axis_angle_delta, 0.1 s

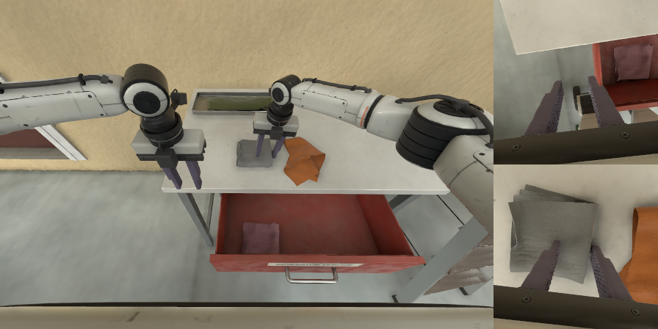R 598 -69 817, 7 11 -99, 0 -99 -11, 49. L 409 152 913, 0 0 -100, 0 -100 0, 41. Base. Head 0 52. Camera 144 0 1329, 62 0 -79, 0 -100 0

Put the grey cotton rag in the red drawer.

right position: 0.0 0.4 -0.4; rotation: 1.00 0.01 -0.02 1.1; gripper: 3.8
left position: 0.1 0.0 0.0
base: 0.0 0.0 0.0
head: 0.0 0.1
